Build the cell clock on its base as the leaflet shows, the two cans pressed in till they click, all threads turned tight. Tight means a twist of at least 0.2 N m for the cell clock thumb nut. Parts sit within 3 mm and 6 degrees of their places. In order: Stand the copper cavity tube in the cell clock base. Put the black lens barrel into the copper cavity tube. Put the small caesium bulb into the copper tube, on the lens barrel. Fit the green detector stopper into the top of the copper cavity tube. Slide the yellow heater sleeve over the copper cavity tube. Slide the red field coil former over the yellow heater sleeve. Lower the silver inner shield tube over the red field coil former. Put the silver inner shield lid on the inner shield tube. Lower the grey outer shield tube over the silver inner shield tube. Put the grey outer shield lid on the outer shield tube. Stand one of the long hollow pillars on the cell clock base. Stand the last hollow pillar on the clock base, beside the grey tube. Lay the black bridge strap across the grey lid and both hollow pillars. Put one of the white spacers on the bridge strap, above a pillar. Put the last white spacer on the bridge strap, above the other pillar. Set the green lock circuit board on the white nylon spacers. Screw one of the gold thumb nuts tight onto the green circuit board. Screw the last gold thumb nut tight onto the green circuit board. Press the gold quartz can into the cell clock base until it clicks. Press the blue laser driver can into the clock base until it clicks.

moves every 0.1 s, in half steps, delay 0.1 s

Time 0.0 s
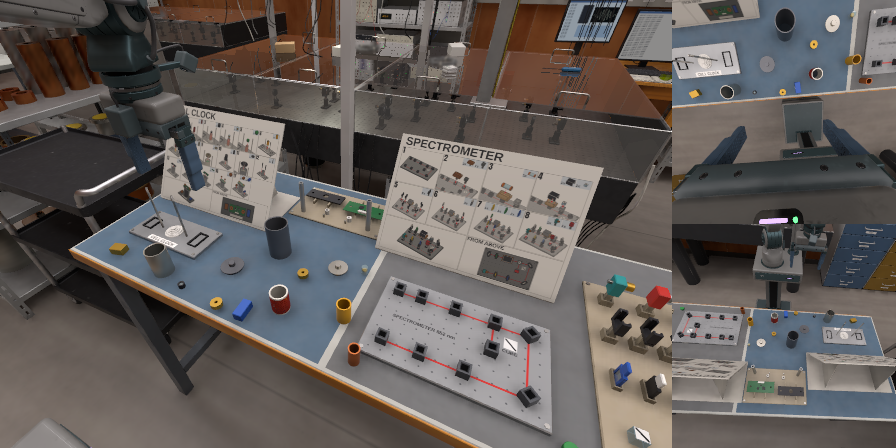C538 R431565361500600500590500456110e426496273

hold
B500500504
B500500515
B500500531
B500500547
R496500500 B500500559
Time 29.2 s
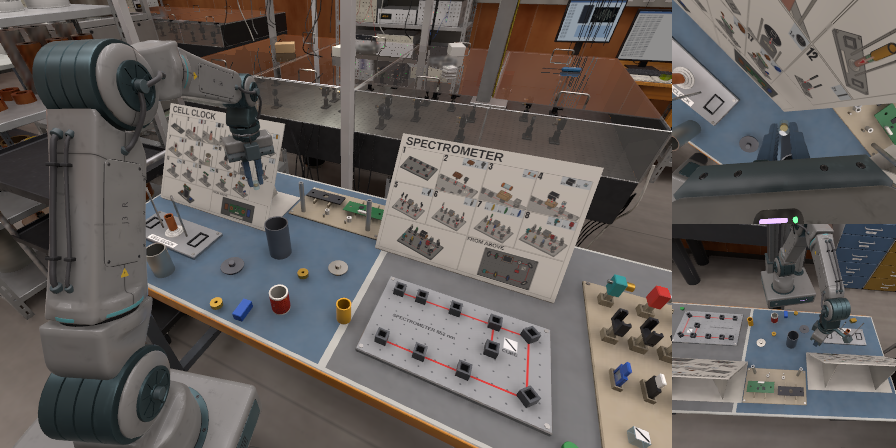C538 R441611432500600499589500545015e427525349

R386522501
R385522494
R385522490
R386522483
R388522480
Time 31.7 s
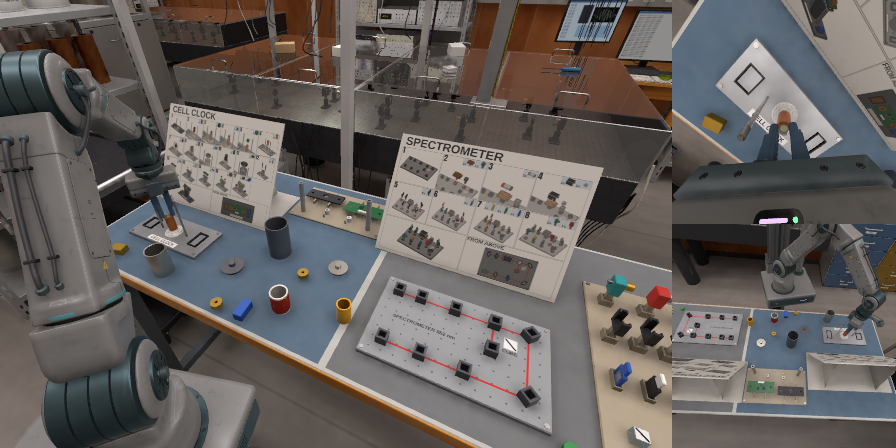C538 R382630424500600500589500545015e405528350

hold
hold
R503488499
R503468499
R506440496
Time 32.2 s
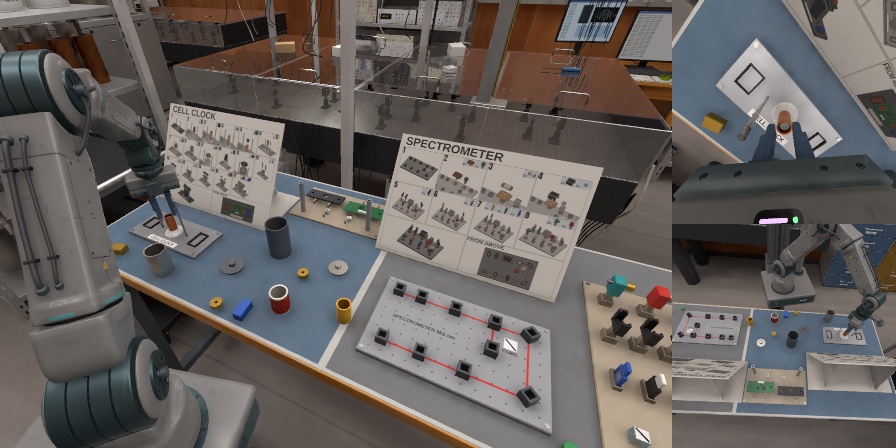C538 R382630424500600499589500545023e405528350

R512416493
R519410487
R526424483500498500500
R537452473500498500516
R556480462500496500500
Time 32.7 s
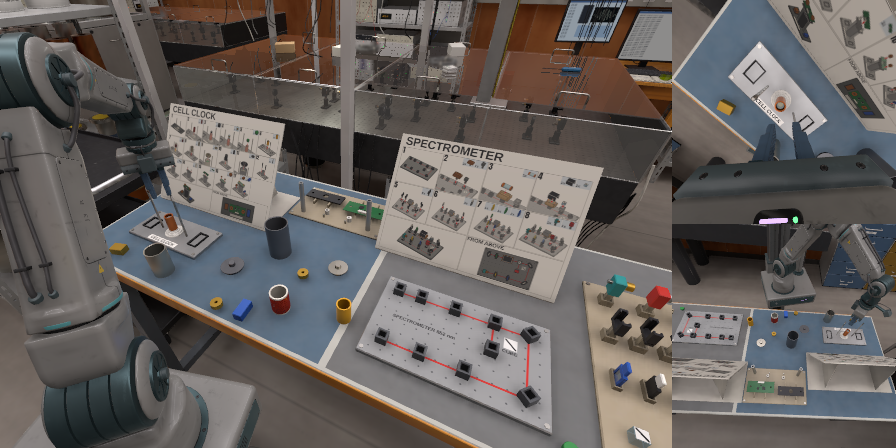C538 R386610421500600500589500545025e410521340

R577498450500496500500
R590508441500494500500
R595512437500494500500
R598514434500494500500
R598514434498494499500
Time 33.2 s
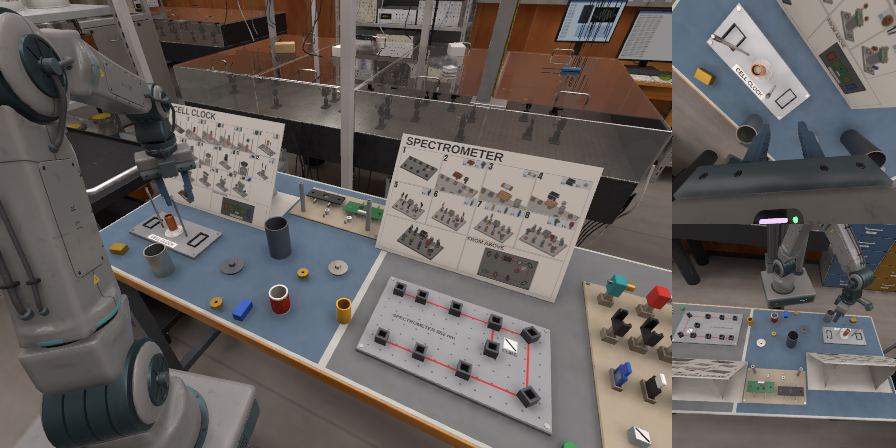C538 R407610408499600500587500549039e419515326

R598514434498492499500
R597514436500492500500
R597516436500494500500
R597516436500494500500
R595514435498492499500
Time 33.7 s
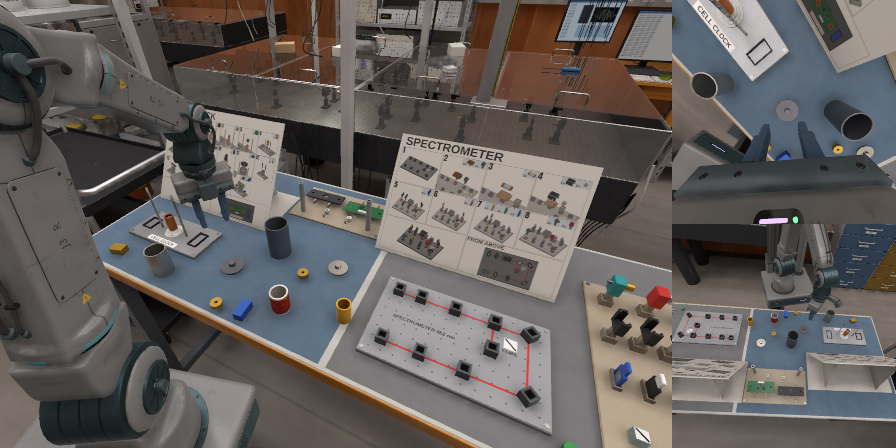C538 R432614391499600500584500554039e425512313

R598514434498492499500
R597514436498492499500
R597516436500492500500
R597514436500492500500
R598514434501492498500
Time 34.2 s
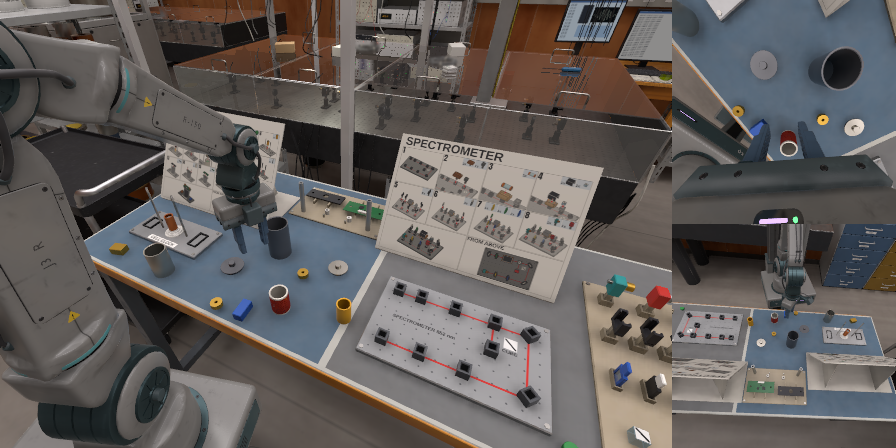C538 R455617377499600500580501560039e427511307

R597514436499492497500
R597514436499492497500
R597516436500492500500
R597516436500492500500
R597514436500492500500
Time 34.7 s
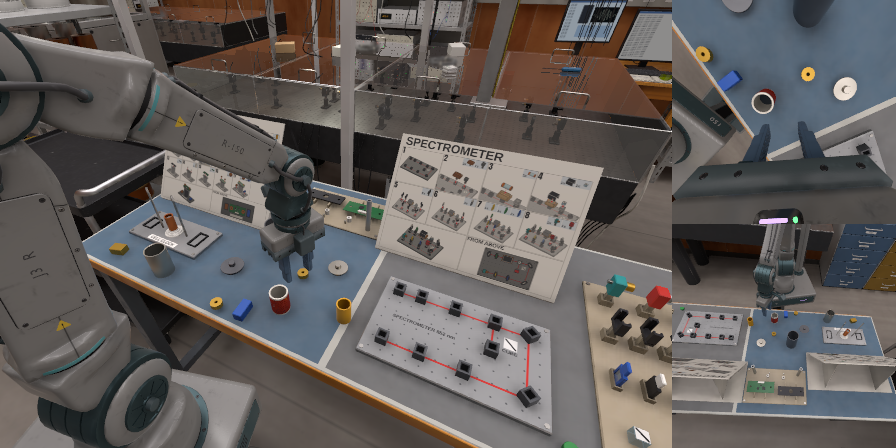C538 R483621358499600500575501566039e432511308

R597514436499492497500
R597514436499492497500
R599514436501492498500
R599514436500492500500
R597514436500492500500
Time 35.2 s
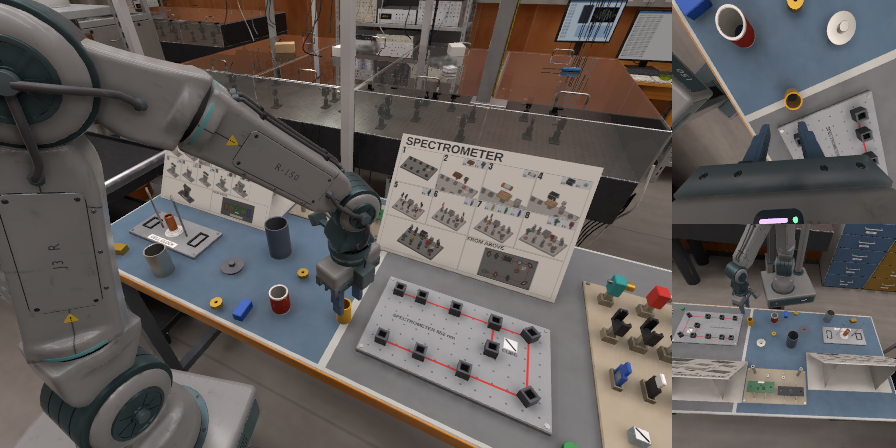C538 R505625344499600500571500571039e440513315

R597514436498492499500e563524535
R597514436499492497500e568528530
R599514436501492498500
R597514436501494498500
R598514434501494498500
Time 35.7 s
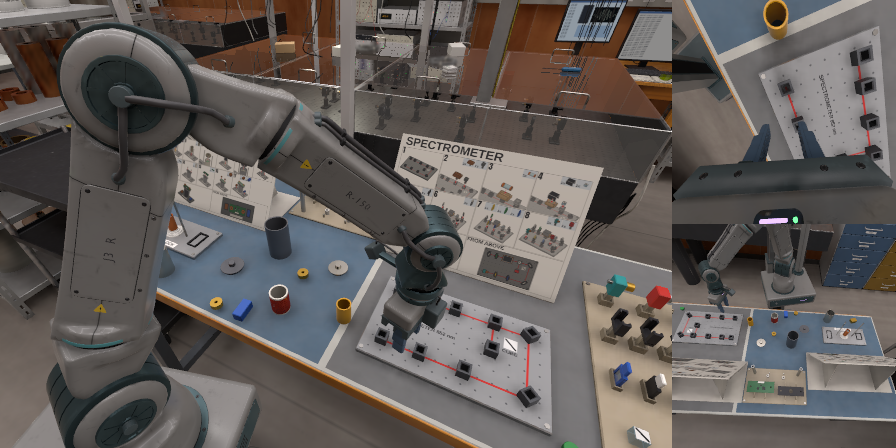C538 R530628327499600500565501576039e458520323

R597514436498492499500
R597514436500492500500
R597514436501492498500
R597514436501494498500
R597514436499494497500e579560478
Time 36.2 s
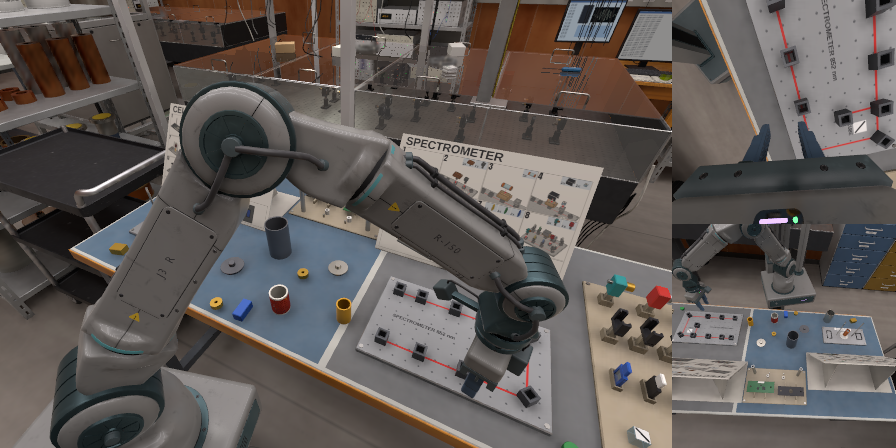C538 R555632311499600500560500580039e479531320

R599514436498494499500e579568474
R594514438501494498500e574570466
R586512441501494498500
R563510457
R532504480
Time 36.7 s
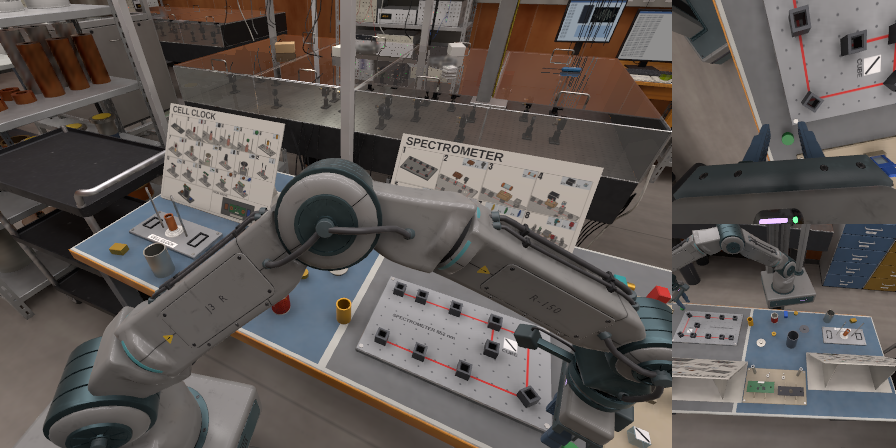C538 R581636294499600500556500583039e500551311

R507500499
R498498504
hold
hold
R506508496
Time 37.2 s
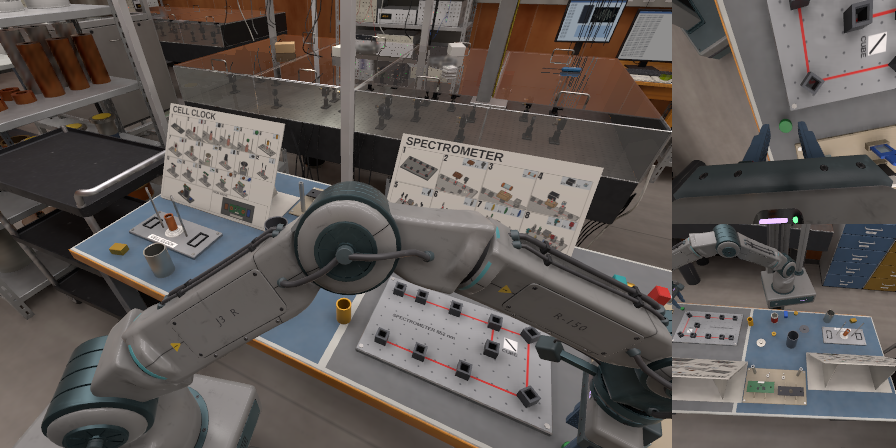C538 R583637293500600500556500583039e501552311

R512514494
R510514494
hold
hold
hold
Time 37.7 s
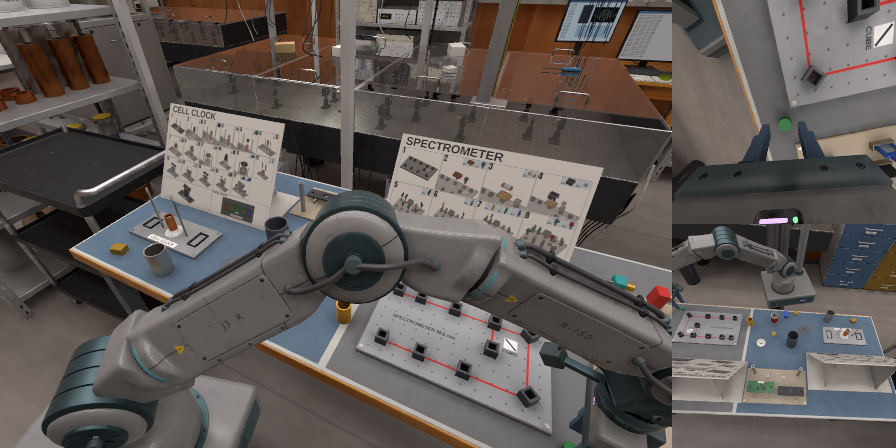C538 R585639292500600500556500583039e503554310

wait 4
R499498502
hold
hold
hold
R504514497
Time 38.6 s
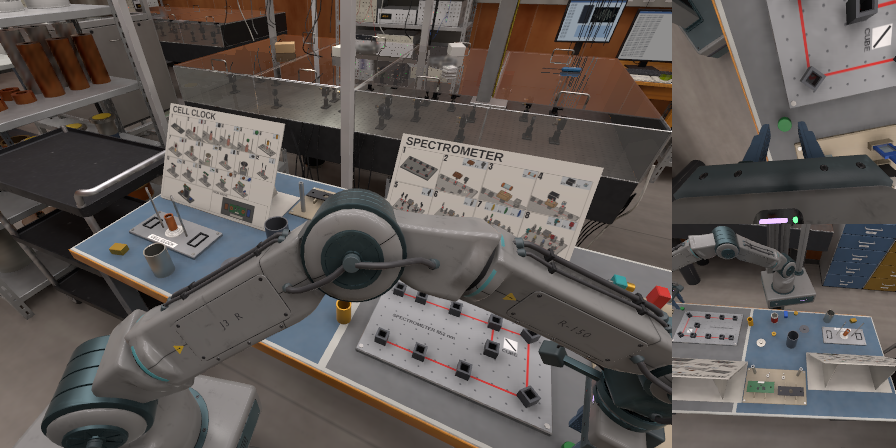C538 R585639292500600500556500583039e502554310

R507528495500498500500
R507536495
R504534497
R500522500
hold
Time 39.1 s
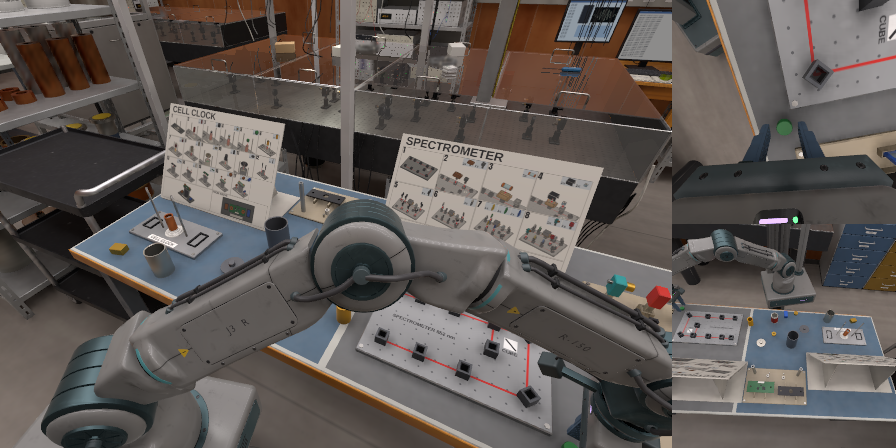C538 R586645291500600500555500584039e505557309

hold
R500498500500500500478
hold
R500500500
hold
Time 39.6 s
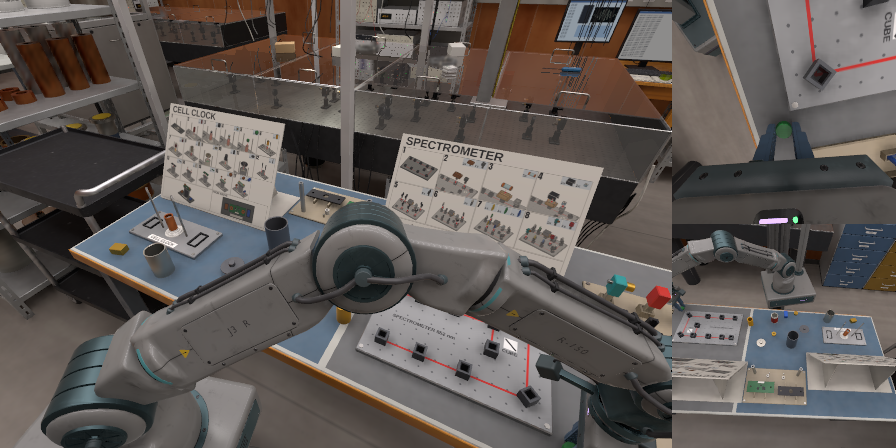C538 R586646291500600500555500584022e505557309

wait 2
R500480500
R497458501
R493440501
R484440506500502500500
R463456518
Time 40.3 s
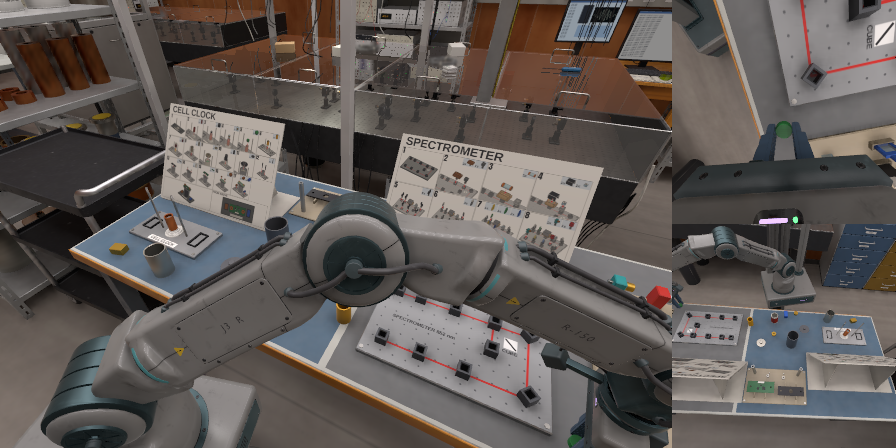C538 R585637291500600500555500584022e503554309

R435472529500504500500e449438533
R412482540500504500500
R398484547499506502500
R393486548499506502500
R392484550499506502500
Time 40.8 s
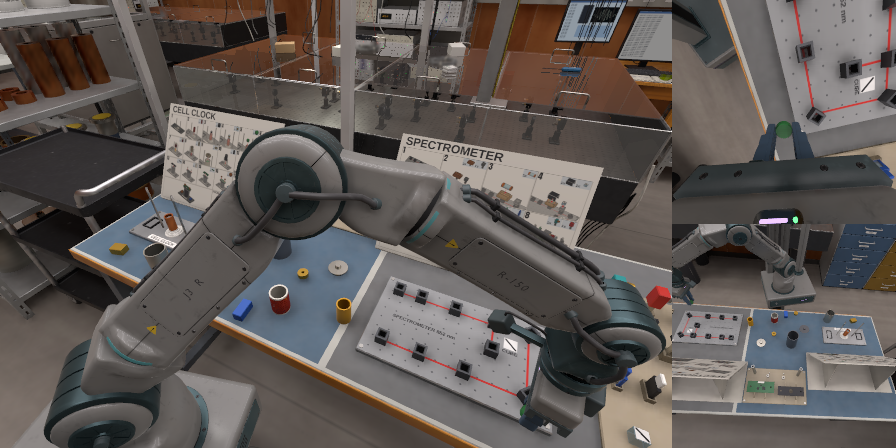C538 R563631301500600500559500581022e484534317

R394484551499506502500
R394486551499508502500
R395488554502508501500e410452508
R395486554502508501500
R394486556499506502500
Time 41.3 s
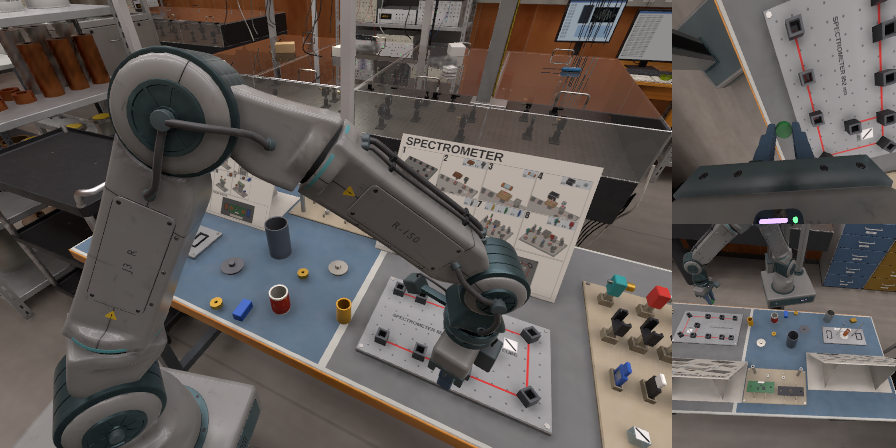C538 R539627313500600500563500577022e466523319

R396486555499506502500
R397486557499508502500
R397486557501508503500
R397486557501508503500
R399486558501508503500
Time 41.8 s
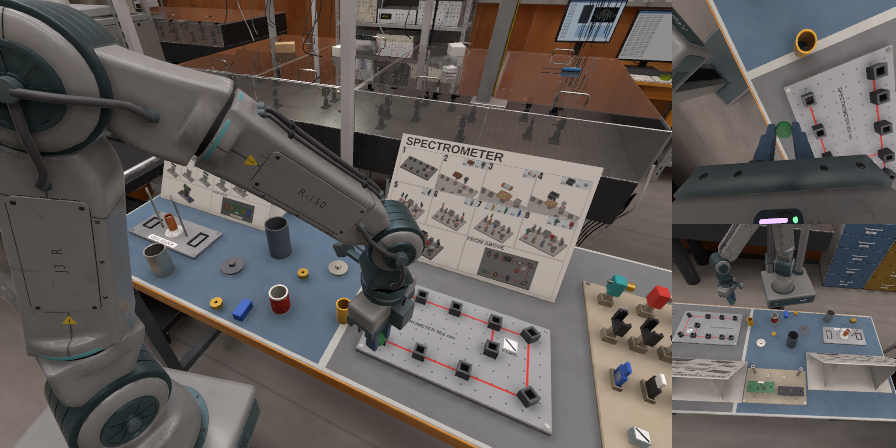C538 R510623329500600500569500573022e440513310

R400486561499508502500
R399486563500508500500
R399486563500508500500
R402486562499508502500
R403486564499508502500
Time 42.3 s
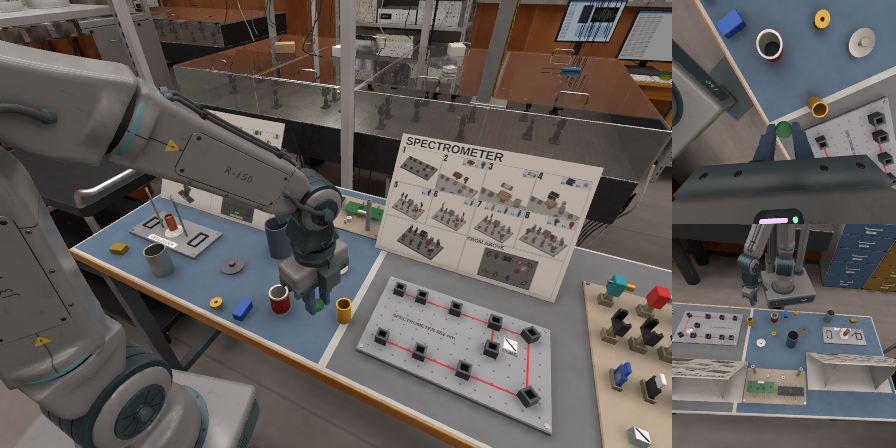C538 R484619344500600500574500568022e428510297

R402486566501508503500
R402486566502508501500
R404486567502508501500
R405486570499508502500
R405484570501508503500
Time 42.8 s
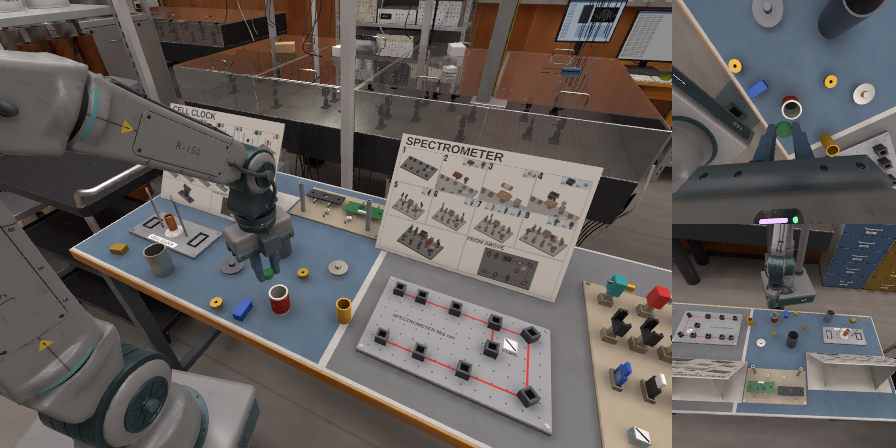C538 R461616359500600500578500563022e425510294

R406486571501508503500
R406486572502508501500
R407486575500508500500
R407486575500508500500
R407486573501508503500
